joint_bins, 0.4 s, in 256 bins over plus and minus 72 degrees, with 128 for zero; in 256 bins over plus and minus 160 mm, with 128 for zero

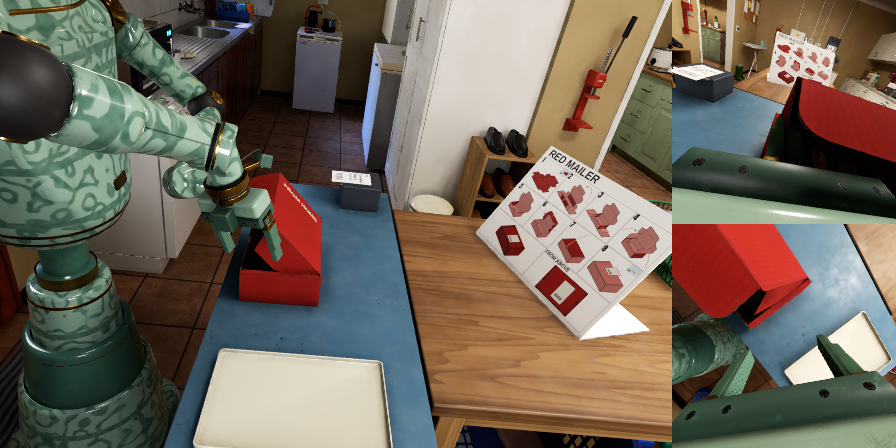R joints 107 48 -125 118 89 -59 24, 440 -195 170, 27 16 -95, 90 -40 19, 88. L joints 48 26 -102 107 -1 -115 148, 457 93 124, 99 8 -14, 9 -99 7, 2. Torso joints 471. Base. Camera 522 -878 628, 8 86 -50, 99 -2 12

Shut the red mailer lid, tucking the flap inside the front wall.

116 92 148 71 210 83 70 204 127 128 127 126 127 129 129 0 132 128 128 128
